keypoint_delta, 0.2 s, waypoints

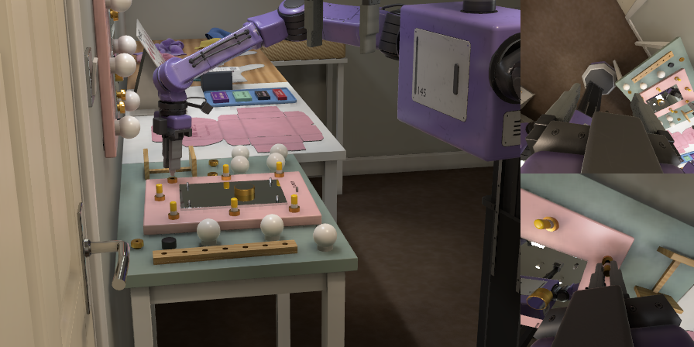R -223 590 1903, -6 100 -5, -63 0 78, 14. L 121 208 1299, 0 100 0, -73 0 68, 94. Base. Camera 662, -1 31 95, 100 2 0

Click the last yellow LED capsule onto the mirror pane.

R499504499492500510509500489 L500500500
